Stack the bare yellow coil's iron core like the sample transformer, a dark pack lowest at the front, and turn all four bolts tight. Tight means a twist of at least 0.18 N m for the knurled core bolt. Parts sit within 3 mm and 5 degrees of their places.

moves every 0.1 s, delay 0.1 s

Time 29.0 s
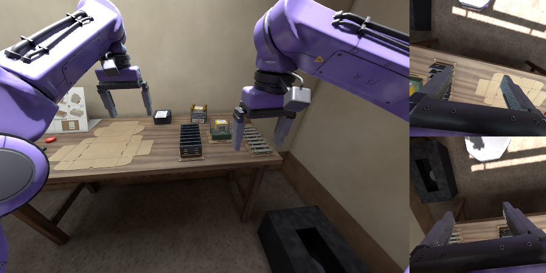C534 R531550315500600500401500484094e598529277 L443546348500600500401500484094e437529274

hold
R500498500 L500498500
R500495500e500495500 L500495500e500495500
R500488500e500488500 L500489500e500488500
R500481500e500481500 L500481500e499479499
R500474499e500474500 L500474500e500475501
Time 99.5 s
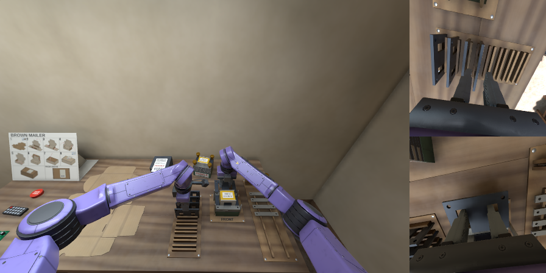C534 R527663369501600500600499499038e578614302 L478654337500600500499500400026e411588287

R500500473
R500501480
R500501488500499500510
R499501494500500500508
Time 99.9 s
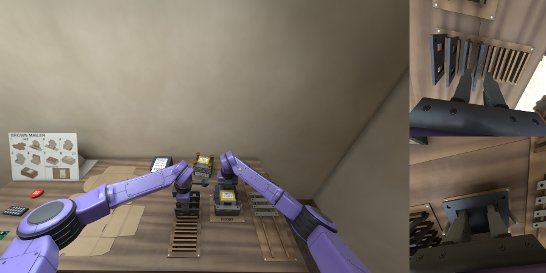C534 R527664362501600500600499499038e583616299 L478654337500600500499500400026e411588288

hold
hold
R500499499
R500493499
R501487501500500501500
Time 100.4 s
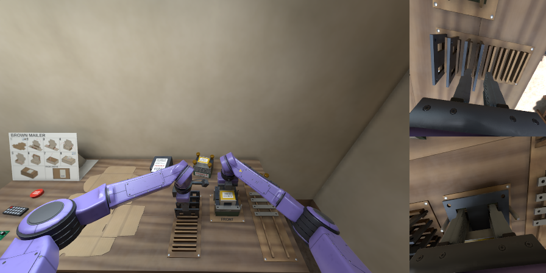C534 R527664361501600501600499499046e583616299 L478654337500600500499500400026e411588287

R501486509
R501490520
R500497534
R500503545
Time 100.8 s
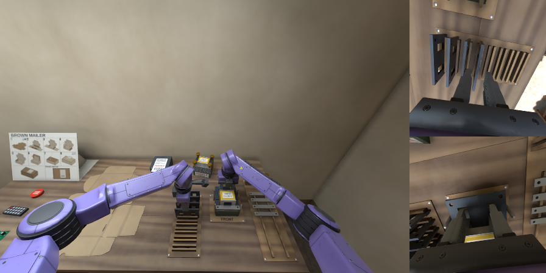C534 R527661363500600501600500499046e583614300 L478654337500600500499500400026e411588288

R499510539
R500514526
R500513506
R500508491
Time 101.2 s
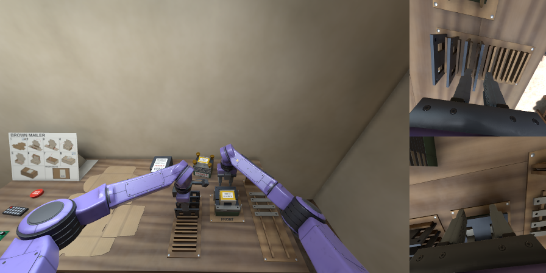C534 R527663374500600500600500499046e574611304 L478654337500600500499500400026e411588287

R500504480
R500502475
R500501477
R500501481
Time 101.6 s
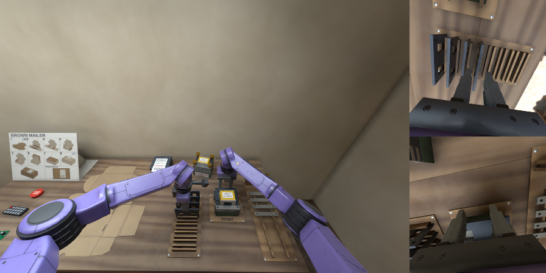C534 R527665371500600501600500499046e577613303 L478654337500600500499500400026e411588288

R500500487
R500500491
R500500494
hold
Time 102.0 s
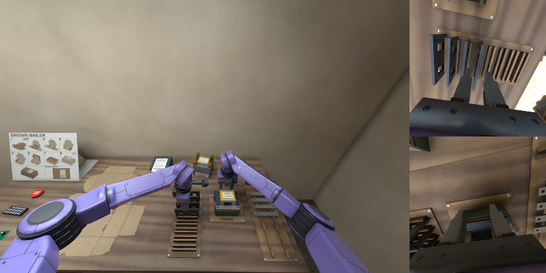C534 R527665366500600501600500499046e581615301 L478654337500600500499500400026e411588288

hold
hold
hold
R501488504499497500500
R504476509499492500500
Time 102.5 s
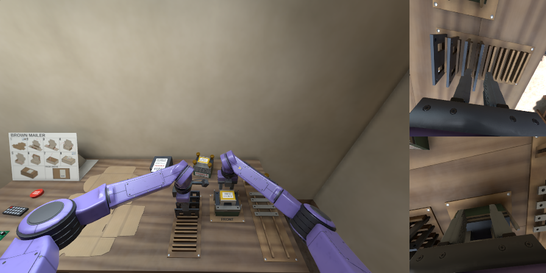C534 R527665365500600501600500499046e581615300 L478654337500600500499500400026e411588287

R513463512499483500500
R525458510500474500482
R539466502500466500500
R551478491500461500500
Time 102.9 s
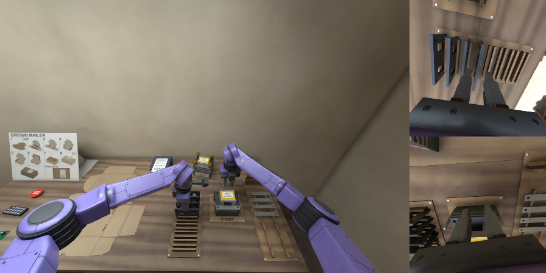C534 R533654368500600500598500521028e585607303 L478654337500600500499500400026e411588287

R558490483500458500500
R561496478500456500500
R561501474500456500500
R559506471500456499500
